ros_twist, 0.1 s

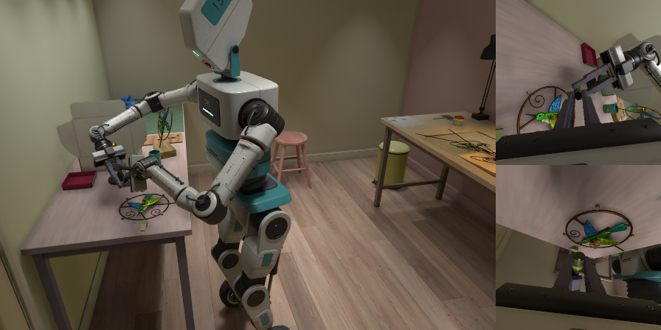R 453 -215 892, -20 77 -60, -97 -25 0, 24. L 443 -174 919, 22 -81 -55, -16 -58 80, 17. Base. Camera 563 1150 1579, -40 -81 -43, -89 45 -2

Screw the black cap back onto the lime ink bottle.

right_twist: {linear: {x: 0.000, y: 0.000, z: 0.000}, angular: {x: 0.00, y: 0.00, z: 0.00}}
right_gripper: {position: 0.021}
left_twist: {linear: {x: -0.002, y: -0.005, z: -0.004}, angular: {x: 0.48, y: -1.60, z: -1.09}}
left_gripper: {position: 0.014}
cmd_vel: {linear: {x: 0.000, y: 0.000}, angular: {z: 0.00}}
